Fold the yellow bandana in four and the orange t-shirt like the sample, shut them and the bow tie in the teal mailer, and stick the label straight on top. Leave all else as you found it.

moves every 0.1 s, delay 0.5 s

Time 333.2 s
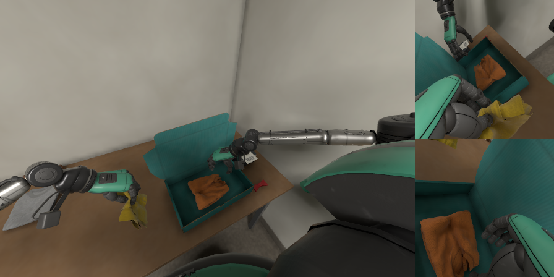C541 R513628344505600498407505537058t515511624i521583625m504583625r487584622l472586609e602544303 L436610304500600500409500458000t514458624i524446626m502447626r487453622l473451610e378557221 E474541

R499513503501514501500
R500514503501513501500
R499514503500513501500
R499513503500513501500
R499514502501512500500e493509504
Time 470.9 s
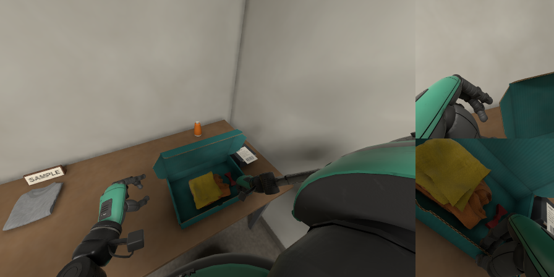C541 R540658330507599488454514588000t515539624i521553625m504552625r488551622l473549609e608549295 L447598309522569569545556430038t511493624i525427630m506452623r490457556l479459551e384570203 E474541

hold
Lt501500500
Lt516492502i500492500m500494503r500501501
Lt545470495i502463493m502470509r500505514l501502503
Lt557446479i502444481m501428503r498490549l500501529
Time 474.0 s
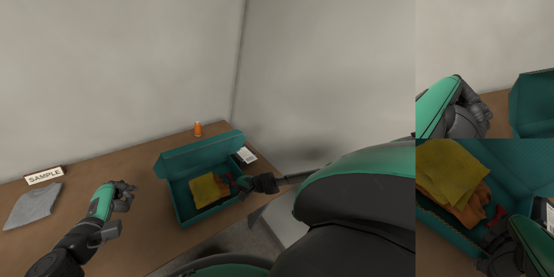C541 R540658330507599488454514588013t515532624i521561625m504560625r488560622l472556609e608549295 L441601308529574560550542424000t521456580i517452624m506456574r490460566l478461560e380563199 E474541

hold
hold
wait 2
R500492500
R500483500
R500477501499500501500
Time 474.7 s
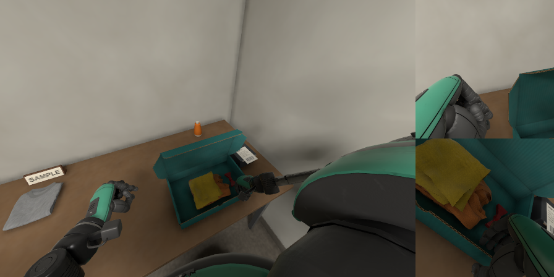C541 R540658330507599488454514588031t515524624i521570626m504570625r488570622l473572609e608549295 L441601308529574560550542424000t521456580i517452624m506456574r490460566l478461560e380563199 E474541

R501476501498500502500
R504475504495502504500
R507475507493503506500
R510477511493504507500
R512479514493504507500
R512482515494503506500
R511485514495503506500
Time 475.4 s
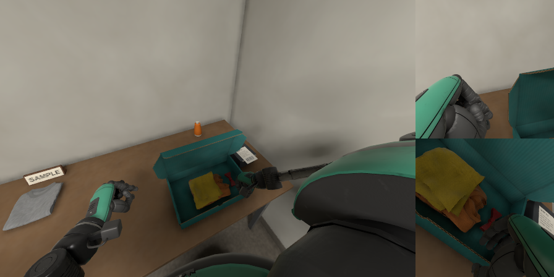C541 R540650330505599486454515587031t515524624i521570626m504570625r488570622l473573609e610543293 L441601308529574560550542424000t521456580i517452624m506456574r490460566l478461560e380563199 E474541

R507491508
hold
R500500500
hold
Ri500501500
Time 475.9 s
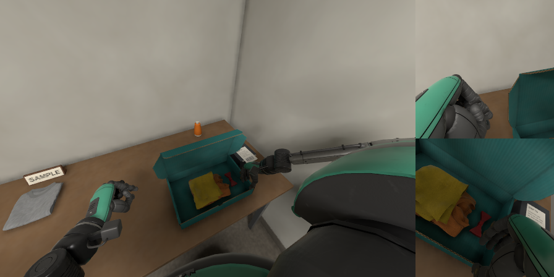C541 R544639336494597475457520588031t515524624i521570626m504570625r488570622l473573609e612533290 L441601308529574560550542424000t521456580i517452624m506456574r490460566l478461560e380563199 E474541

Rt515506500i501510501m500505502r500501500
Rt539524493i502535497m500523504r499512502l499504500
Rt550544478i505560482m500554497r498532501l494519497
Rt537558462i505558474m500569482r496560486l490534489
Rt504560455i504538476m500557476r496560475l490541480
Rt488542467m500526484r497541476l493530481
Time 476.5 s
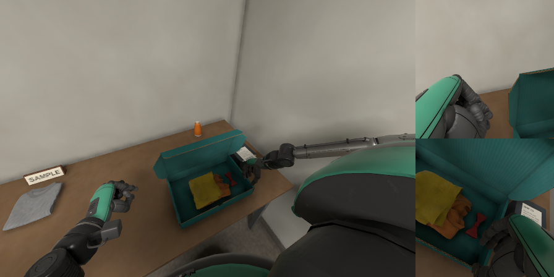C541 R546637338490596473458520588031t515524624i521570626m504570625r488570622l473573609e612531289 L441601308529574560550542424000t521456580i517452624m506456574r490460566l478461560e380563199 E474541

Rt491518485i500504496m501509492r499511492l498514489
Rt496502500i496490510m500497501l499506494
Rt498485511i490461525m499463517r501474516l500495504
Rt488471514i491429527m500413506r504427511l505460516
Rt476458508i496421514m502405471r506406475l514425499
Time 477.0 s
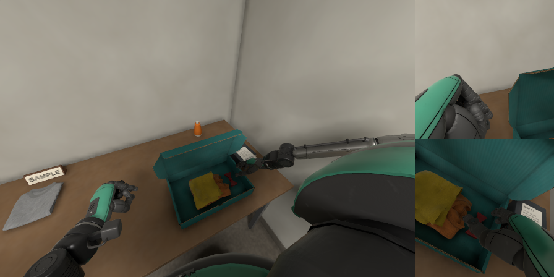C541 R546637338490596473458520588041t570583590i526637604m504641614r484627613l463605600e612531289 L441601308529574560550542424000t521456580i517452624m506456574r490460566l478461560e380563199 E474541

Rt468456495i499447502m503435453r506429450l515429471
Rt476469494i500475497r503471453l506458460
Rt485482496i499494499l504490472
Rt495496497i500497499m500499494r500500494l504499492
R501499501499500500500t498499498m500500496r500500498l501500495
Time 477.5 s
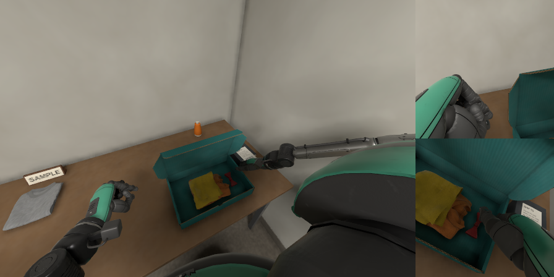C541 R546637338490596473458520588002t555590586i518605624m503608625r484611618l462610596e612531289 L441601308529574560550542424000t521456580i517452624m506456574r490460566l478461560e380563199 E474541

R504497503498501501500t499498499i501497499 L499500502499500499500
R507494506498502502500t499499499i500499500 L498500503498500497500
R509492510498503503500 L497501505498501496500
R511490512497503503500i500501500 L497501506497501495500
R512489514496504504500 L496501507497501495500
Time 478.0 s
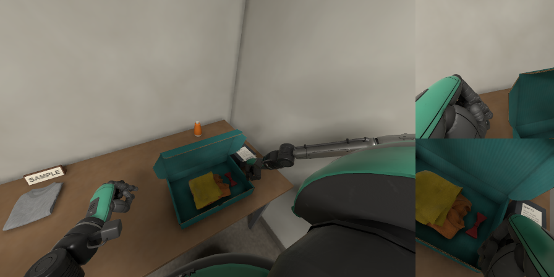C541 R546637338490596473458520588000t522546583i517551626m506543577r490540567l477539563e612531289 L441601308529574560550542424000t521456580i517452624m506456574r490460566l478461560e380563199 E474541

R513488515496504504500 L496501507496501494500
R513488517496505505500i500499500 L496502508496502494500
R512487518495505505500i500498499 L495501509495502493500
R512486519495505505500i500499500 L495502510495502493500
R510485520495505506500i500501500 L495501511495502492500
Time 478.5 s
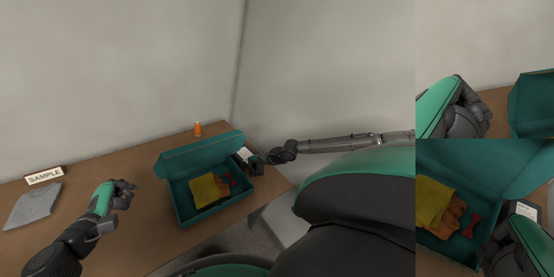C541 R549634341486594470460522589000t521544581i517548625m506544575r490540566l477539560e613529288 L440601309533575558551537423000t521456580i517452624m506456574r490460566l478461560e380562200 E474541

R509486520495506506500i500501500 L496502511495502492500
R508486521494506506500 L495501511494502492500
R506485520494506506500i500502501 L495501512494502492500
R503485520494506506500i500502501 L495501513494502491500e497494512
R500486520494507506500 L496503513494502491500e497494513
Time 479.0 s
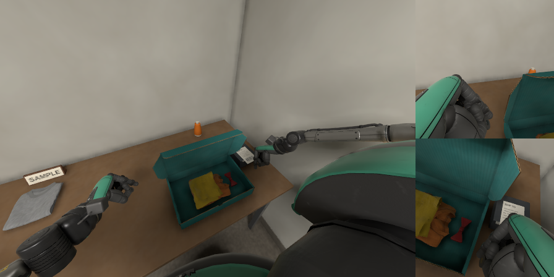C541 R555628349476590464466526590000t521544581i518546624m506544575r490540566l477539560e613528288 L439602313543574551552525419000t521456580i517452624m506456574r490460566l478461560e379560202 E474541

R497486520495507506500i499501500 L495502513494502491500
R493485521495506506500 L496502513494502491500
R491484524496505505500 L496502513494502491500
R489484526496505505500 L497502514495502492500
R489484527496505505500i500499500 L498501516495502492500
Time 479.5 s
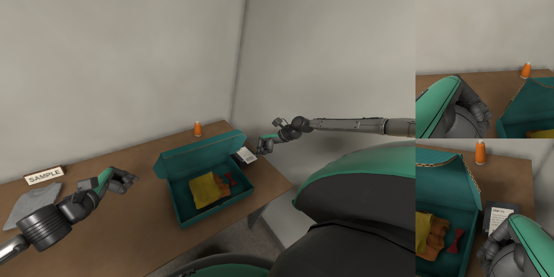C541 R558620359463583459472532590000t521544581i518547624m506544575r490540566l477539560e612531290 L437603319556572542552509415000t521456580i517452624m506456574r490460566l478461560e378558207 E474541

R488485527496505505500i500500501 L500501518494502492500
R489487525496504504500 L501501519494502492500
R491490520496504504500 L503501519495501493500
R493492516497504504500 L505501518496501493500
R496495510497504504500 L507501515496501493500
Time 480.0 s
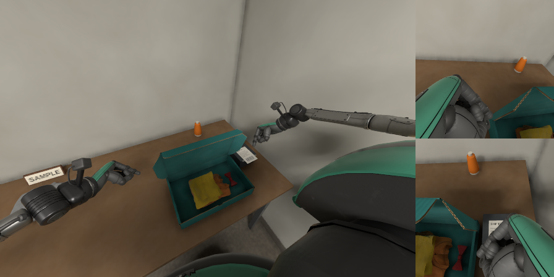C541 R555612371450575457478537590000t521544581i517548624m506544575r490540566l477539560e609537295 L436604326568566532549492413000t521456580i517452624m506456574r490460566l478461560e377556214 E474541

R497497505498503503500 L508501512496501494500
R495499499499502502500 L509502507497501496500
R490501494 L509501503498501497500e502499508
R488502491 L510502498
R489501491 L509501495
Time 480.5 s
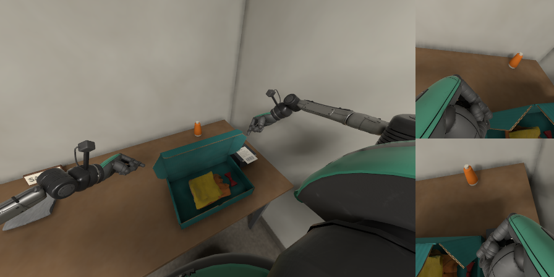C541 R550606383441568456481542589000t521544581i517547624m506544575r490540566l477539560e603545302 L437604335577559524544478413000t521456580i517452624m506456574r490460566l478461560e378555224 E474541

R493501494 L507501495
L503500498
R500500499
hold
hold
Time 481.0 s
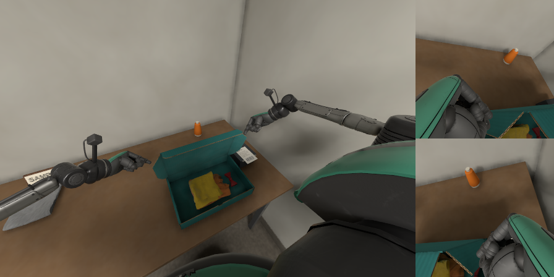C541 R546606382438565456483543589000t521544581i517547624m506544575r490540566l477539560e603545302 L442605338582554520540471413000t521456580i517452624m506456574r490460566l478461560e380556230 E474541

hold
R499500498 L502500499
R499500497 L503500498
R499500496 L505501498
R498500496 L505501498
R498500495 L506501498
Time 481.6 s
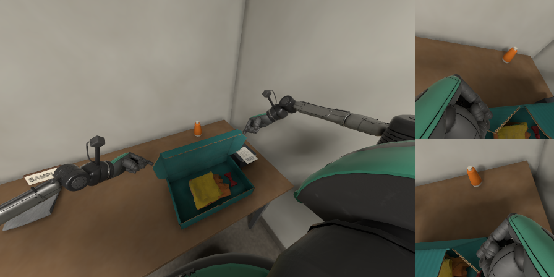C541 R544606381438565456483543589000t521544581i517547624m506544575r490540566l477539560e604545301 L444606337582554520541471413000t521456580i517452624m506456574r490460566l478461560e380556229 E474541

R499500495 L505500497499500500500
R499500495 L505500496
R498500495 L505501496
R498501495 L506501496
R498501494 L507501497
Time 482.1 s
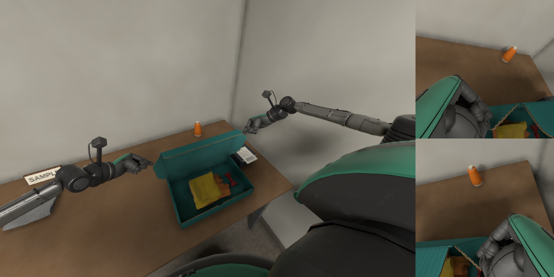C541 R543606379438565456483543589000t521544581i517547624m506544575r490540566l477539560e604544301 L445606336582554520541471413000t521456580i517452624m506456574r490460566l478461560e380557229 E474541

R498501494 L507501497
R497501495 L507501497
R496501495 L507501498
R497500495 L508501498
R497500495i499501500 L508501499
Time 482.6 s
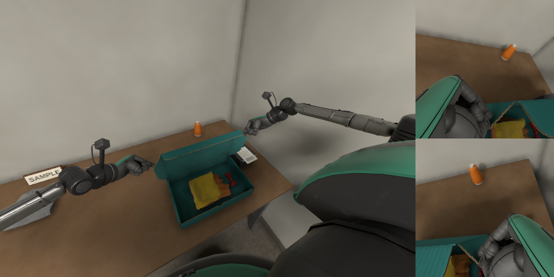C541 R543606377438565456483543589000t521544581i517547624m506544575r490540566l477539560e606543299 L448606334582554520541470414000t521456580i517452624m506456574r490460566l478461560e380558229 E474541

R497500495 L508501499
R497501495i500501500 L508501499i500499500
R497501496i499503501 L508501499
R496501496 L507501499i500498501
R496501496 L507501500
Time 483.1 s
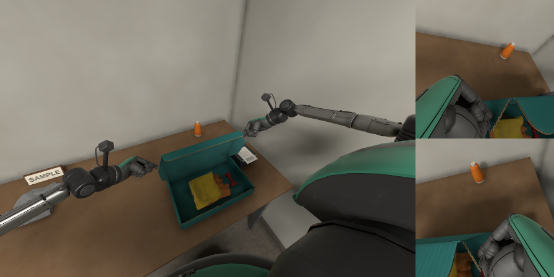C541 R542607374438565456483543589000t521544581i517547624m506544575r490540566l477539560e607542298 L451607333582554520541470414000t521456580i517453624m506456574r490460566l478461560e381559229 E474541

Ri500502500
Li499496501
hold
hold
Ri500499500
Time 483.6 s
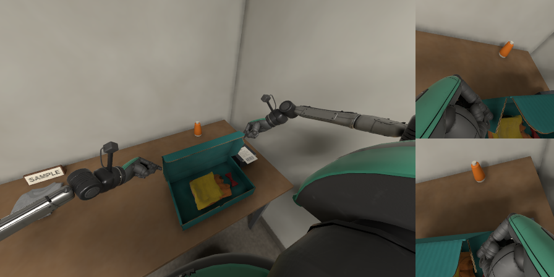C541 R541607373438565457483543589000t521544581i517548625m506544575r490540566l477539560e607541297 L454608333582554520541470414000t521456580i518454624m506456574r490460566l478461560e381560229 E474541

hold
Li499495502
Ri500499500
Ri500498499 Li499494502
Ri500497499
Ri500498500
R498502499 L502502501i499495501
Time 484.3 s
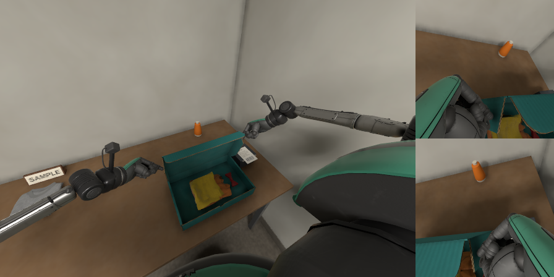C541 R540607372438565457483543589000t521544581i517549625m506544575r490540566l477539560e607540297 L454608333582554520541470414000t521456580i518454624m506456574r490460566l478461560e382561230 E474541

R498503499i500498499 L503503502501501499500
R498504499i499500500 L505504502
R498503498i500501500 L507503502i499493502
R499504496 L508503500500500501500i499493502
R500504495500500499500i499503501 L507504498i499493502
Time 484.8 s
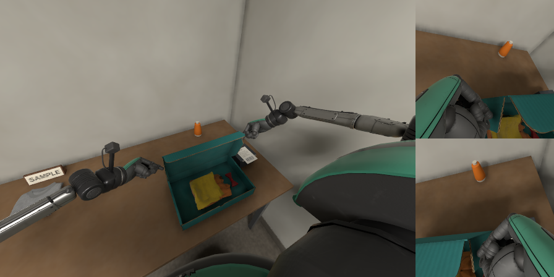C541 R540607372438565457483543589000t521544581i517548624m506544575r490540566l477539560e607540297 L454608333582554520541470414000t521456580i517452624m506456574r490460566l478461560e382561230 E474541

R501505493i500500501 L506504495i499493502
R502504493 L505504494i499492502
R503505492499499500500 L505505493501500501500
R503506491i499500500 L506505492i499493502
R503506490i500501501 L506506491501499501500
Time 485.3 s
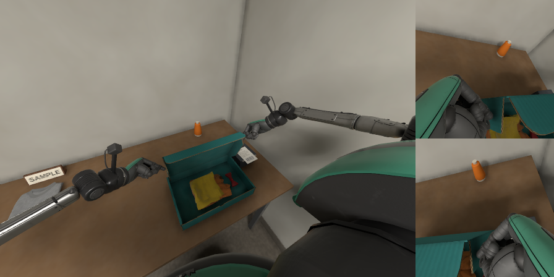C541 R540608372438565457483543589000t521544581i518546624m506544575r490540566l477539560e608540297 L456609333582554520540470413000t521456580i517454624m506456574r490460566l478461560e382562230 E474541

R503506490499500499500 L506506491e501504496
R503506491i500499500 L506507492501500501500
R503507492i500500499 L506507493501500501500i499498500
R503507491 L506507492
R503507491 L506507492501500501500i500499500
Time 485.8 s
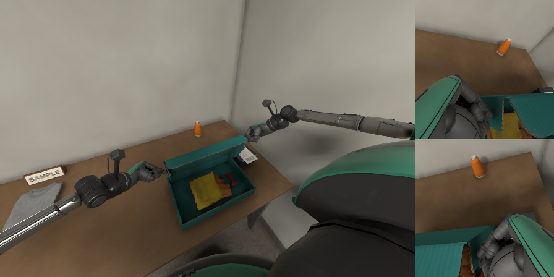C541 R542610368439566456483543588000t521544581i517547624m506544575r490540566l477539560e609539296 L458611330581555520541472413000t521456580i517452625m506456574r490460566l478461560e383564228 E474541

R502507491 L505507492
R502507492499500500500i500499500 L505507492501500501500
R502507492i500498500 L505506492i499496501
R502507492499499499500i500497499 L505507493501499501500
R502507492i499500500 L505507494
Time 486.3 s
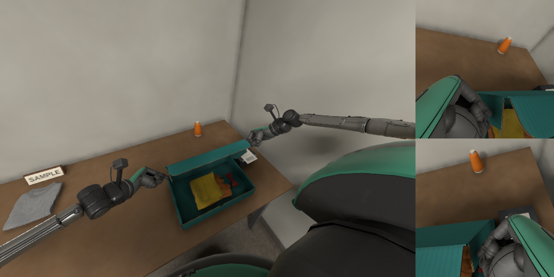C541 R544613364439566456484544588000t521544581i517548624m506544575r490540566l477539560e610536294 L460614325580556522542474413000t521456580i517450625m506456574r490460566l478461560e383566225 E474541

R502507493i500498499 L505507494
R502506494499500500500 L505506494500500501500
R502506494i500497499 L504506494501500501500
R502506495i500497499 L504505495
R502505496500500499500i500497499 L502505496i500499500
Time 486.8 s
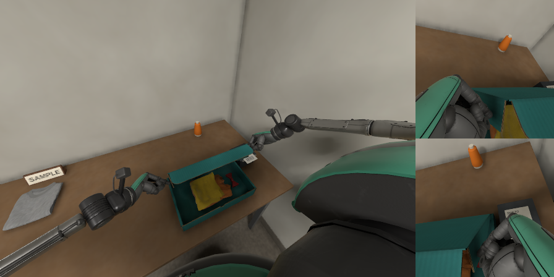C541 R546617361440566455484545588000t521544581i517548624m506544575r490540566l477539560e611535293 L462617322579557524543476413000t521456580i517451625m506456574r490460566l478461560e384569222 E474541

R502504497i500501501 L501504497500500501500i500501500
R501503497i499503502 L501504497
Ri499504502
hold
hold
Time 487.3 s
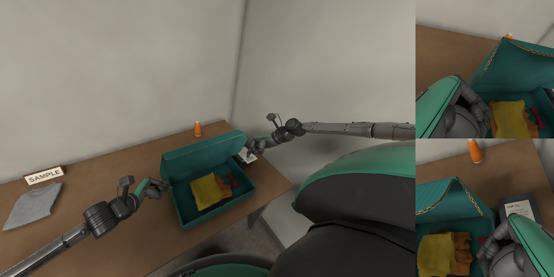C541 R547620357440565454484546587000t521544581i518545623m506544575r490540566l477539560e611535292 L463620319578557525544478413000t521456580i517451625m506456574r490460566l478461560e385572219 E474541

hold
hold
R505496502500501500500 L495496497499498500500
R510492505499502500500 L490492495498496500500
R515488507499502500500 L486488492497495499500
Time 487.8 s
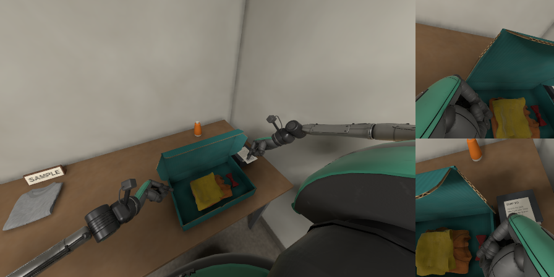C541 R547621356440566454484546587000t521544581i517548625m506544575r490540566l477539560e611534292 L464621318578558525544478413000t521456580i517452625m506456574r490460566l478461560e386573219 E474541

R517486508499502500500 L483486491496494499500
R519484508499503501500 L482484490496493499500e490483489
R519485508499503501500 L482484491496493499500
R517487508499503500500 L485487492496494499500
R512490506499502500500 L488490494496496499500
R507494504 L493494497
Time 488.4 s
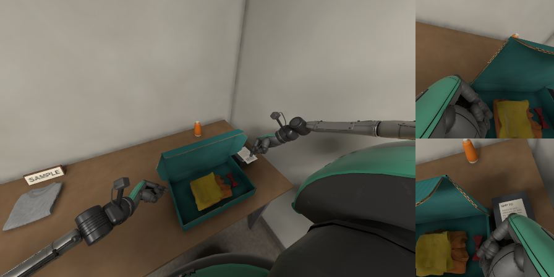C541 R551618358439565455486547587000t521544581i517548625m506544575r490540566l477539560e611533291 L460618316577558527549475416000t521456580i517452625m506456574r490460566l478461560e384571216 E474541

hold
R500499500 L500500499500500500500
hold
hold
hold
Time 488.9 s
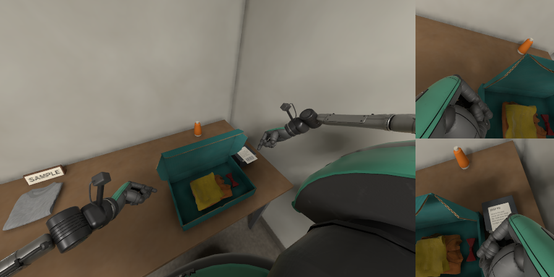C541 R559611362437564457490549587000t521544581i517548625m506544575r490540566l477539560e612530290 L452612312574559531557469424000t521456580i517452625m506456574r490460566l478461560e380563211 E474541

R500500500 Lt507493504i499485504m500500505r500500501
Lt520479508i499452502m499489532r500500518l500501506
Lt530465506i502424487m497446551r497477546l497493528
Lt529457497i506422470m498402530r493427548l487457543
Lt517458484i509450473m500402495r492399514l479424524
Lt506473484i508477482r496418487l485424497
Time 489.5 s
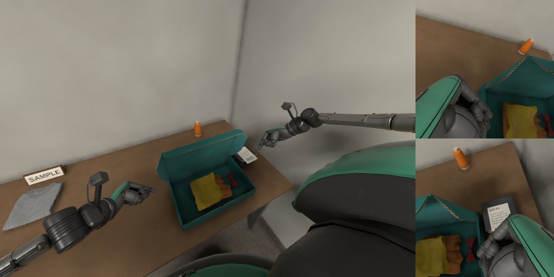C541 R560611362437564457490548587000t521544581i517548625m506544575r490540566l477539560e612530289 L451611312574560531557469424000t521456580i517452625m506456574r490460566l478461560e380563210 E474541

Lt496485488m501489492r500469486l492459485
Lt496497499i503498498m500509507r501496497l498489492
Lt497507509i503509508m500550522r502529516l500508506
Lt492516516i503521516m500593497r504578507l507541515
Lt483521517i503522515m501593457r506597468l518575494
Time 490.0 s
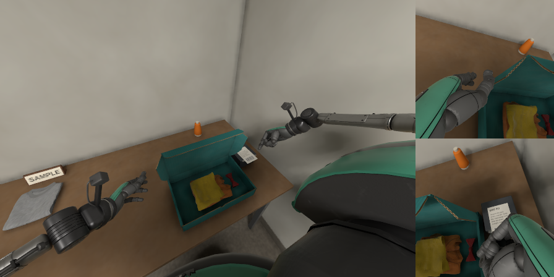C541 R560611362437564456490549587000t521544581i517548625m506544575r490540566l477539560e612530289 L451612312574560531557469424029t560405580i523363605m504358613r483378615l461406604e380563210 E474541

Lt479517512i501519511m502559442r506570443l518570461
Lt485510505i500512505r503525447l519537454
Lt494502499m500502486l507505470
Lt499503500m500500493l499500489
Lm500499495r500500498
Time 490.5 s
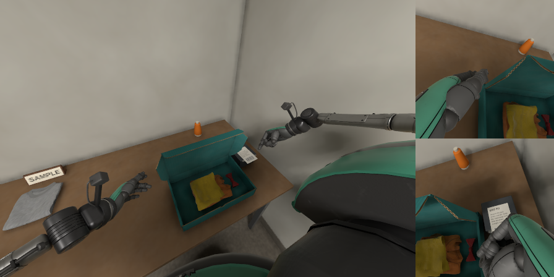C541 R560611362437564456490549587000t521544581i517548625m506544575r490540566l477539560e612530289 L451612312574560531557469424000t551407587i528374613m503426622r486416620l461407603e380563210 E474541

Rt507505504i498516504m500500505r500500501 Lr500499499l500500497
Rt520521508i499548502m498511531r500499515l500499506
Rt530535506i502577486m497554551r497526547l497507528
Rt529544496i506576472m498597530r493577547l488543543
Rt517542483i509553469m500598496r493598518l482574526
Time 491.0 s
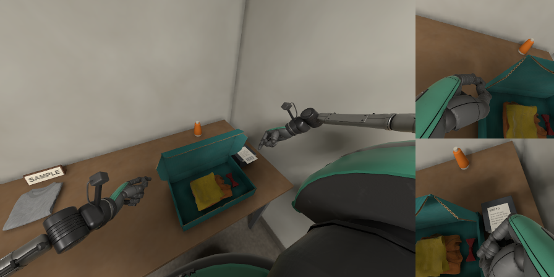C541 R560611362437564456490549587000t521544581i517548625m506544575r490540566l477539560e612530289 L451612312574560531557469424000t533420593i529390621m506461566r490463560l478463557e380563210 E474541

Rt505528484i509525479r496577489l483573500
Rt500513490i506506494m501512492l493539489
Rt496502500i504501499m500491506l498511492
Rt496492510i503491508m500445521r501478513l501495504
Rt490485516i502481513m501404494r504424511l508458512
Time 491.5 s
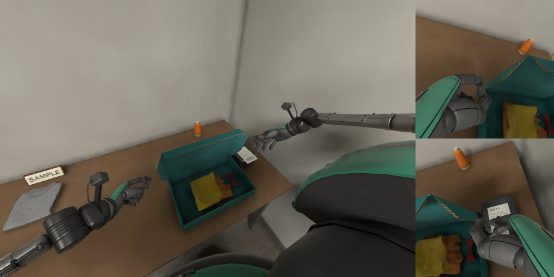C541 R560611362437564456490549587022t556583588i519627613m503614626r485585621l469558600e612530289 L451612312574560531557469424000t533422594i529390621m506460564r490462559l478462555e380563210 E474541

Rt482479516i502481513m501407454r507400473l517426490
Rt480483511i501485508m500446439r506426445l517432461
Rt486490504r503472445l515465454
Rt493496502i501498500l506494470
Rt498498500i500500499m500500496l501500492
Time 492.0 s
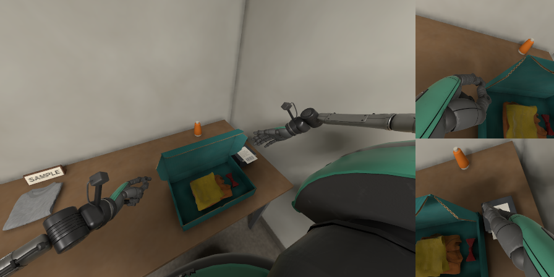C541 R560611362437564457490548587010t555599581i528633608m504616624r484627612l459612595e612530289 L451612312574560531557469424000t533422594i529390621m506460564r490462559l478462555e380563210 E474541

Rt499498500l500500496 Lt496495493
Rr500500499l500501497 Lt495494493
Ri501503498 Lt496495494
hold
hold
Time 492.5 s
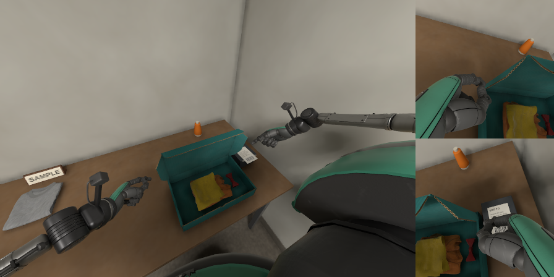C541 R560611362437564457490549587000t533580594i529609623m506540565r490538560l478537558e612530289 L451612312574560531557469424000t533422594i529390621m506460564r490462559l478462555e380563210 E474541

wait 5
Rt496506493
hold
hold
Rt498503496
hold
hold
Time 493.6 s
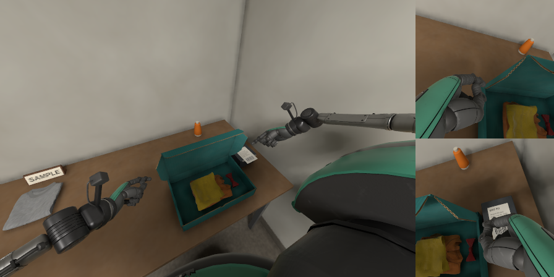C541 R560611362437564456490549587000t533578594i529607624m505540564r490538559l478538555e612530289 L451612312574560531557469424000t528417588i529390621m506460564r490462559l478462555e380563210 E474541

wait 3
R499495502 L499495503500499499500
R497490505500501501500 L497491506500498499500
R496486507499501501500 L496488508499497499500
R495485508499501501500 L496487509499497498500
R494484508499501502500 L497486510499497498500
R493485507 L498486510499496498500
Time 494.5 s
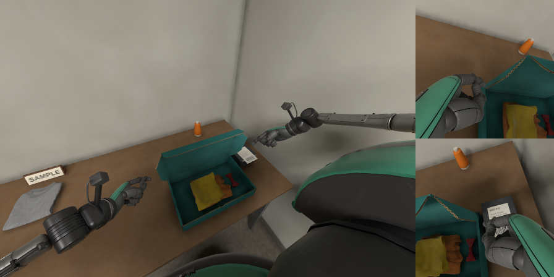C541 R560611362437564456490549587000t529581592i528608623m505540564r490538559l478538555e612530289 L451612312574559531557469424000t528417588i529390621m506460564r490462559l478462555e380563210 E474541

R493486505499501502500 L499488509499496498500
R492489504 L501490508499496497500
R492493501499501502500 L503494506499496498500
R491496499 L506497504
R490498497 L509499504500499499500
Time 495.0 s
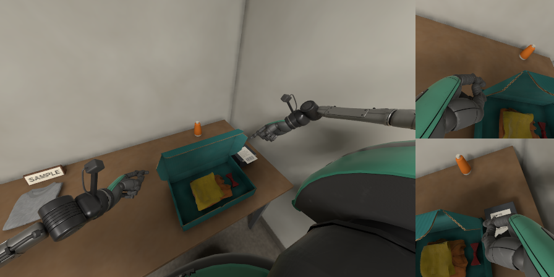C541 R557604366435562457490549586000t529581591i528608623m505540564r490538559l478538555e612530290 L450605316574558534559466427000t528417588i529390621m506460564r490462559l478462555e379562212 E474541

R489499496 L510499505
R489499495 L510500505
R490499495 L509500505
R493500497 L506500503
hold
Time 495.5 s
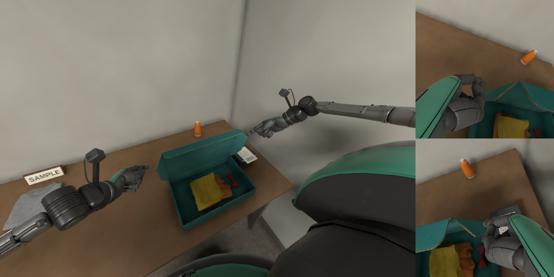C541 R553600367433560457490550586000t529581591i528608623m505540564r490538559l478538555e612530290 L451602320574556537562463431000t528416588i529390621m506460564r490462559l478462555e380563216 E474541

hold
hold
hold
R500500498500501500500 L501501499
R500500497 L503501498
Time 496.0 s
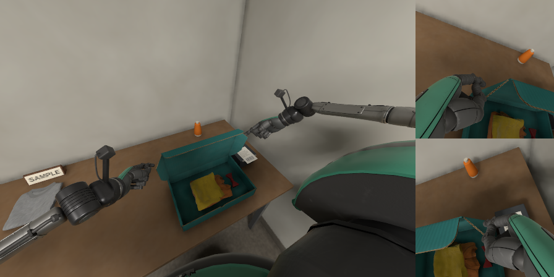C541 R549600365433560457490550586000t528581591i528608623m505540564r490538559l478538555e612530290 L456602322574555537562463431000t528416588i529390621m506460564r490462559l478462555e382566220 E474541

R500500496e503500496 L505501498
R499500496 L505500498500499500500
R498499496 L506500498
R498501495 L506501499
R497500496 L506501499
R496501495 L506501499
R495500495 L507500499
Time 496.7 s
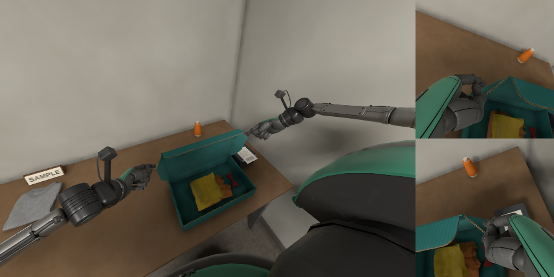C541 R548600364432560458491550586000t528581591i528608623m505540564r490538559l478538555e612529289 L457602321574555537562462431000t528416588i529390621m506460564r490462559l478462555e382567220 E474541

R495501494 L507500499
R496500495 L507500500
R496501495 L507501500e502500507
R495501495 L507501501e501500507
R495501496 L507500502e502502506
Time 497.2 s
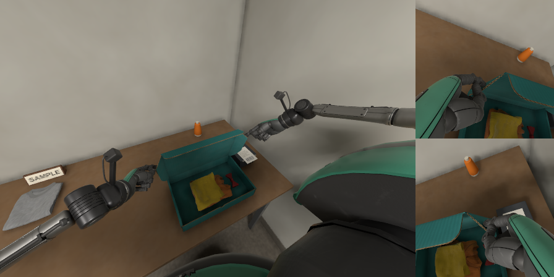C541 R547600362432560458491550586000t528581591i528609623m505540564r490538559l478538555e613529288 L460603321574556538563463432000t528416588i529390621m506460564r490462559l478462555e383569221 E474541

R494500496 L507500502
R494500497 L506500502
R495500497 L506501502
R495500497 L505500502
L504500502
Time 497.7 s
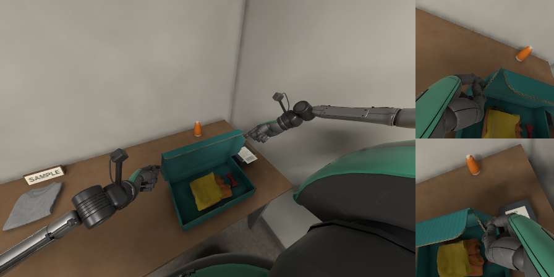C541 R545600360432560458491550586000t528581591i528609623m505540564r490538559l478538555e613528287 L463603321574556538563463432000t528416588i528389621m506460564r490462559l478462555e384569223 E474541

hold
hold
hold
hold
hold
